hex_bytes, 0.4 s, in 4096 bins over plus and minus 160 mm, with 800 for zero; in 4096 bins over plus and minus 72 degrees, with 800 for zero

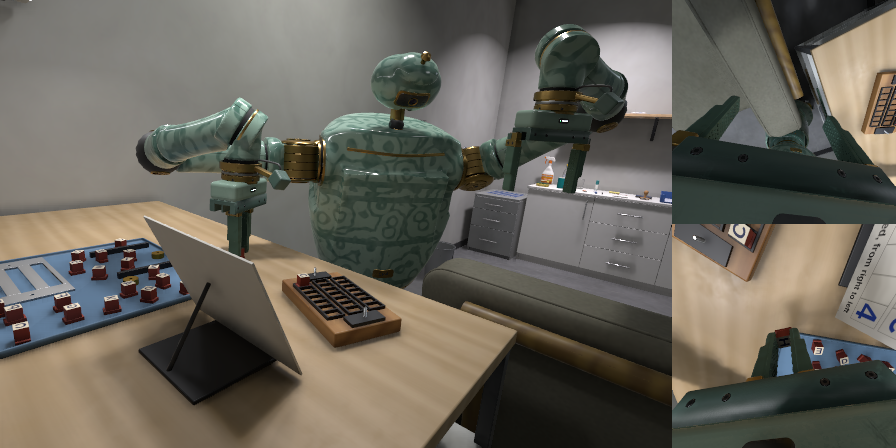R -160 214 637, -2 100 0, -28 -1 -96, 17. L 358 69 645, 0 100 0, -98 0 -19, 110. Base. Camera 301, 2 24 97, 100 -6 0

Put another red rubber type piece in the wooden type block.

CAA7967F97E2760BC4E28800800800800800800000800800800
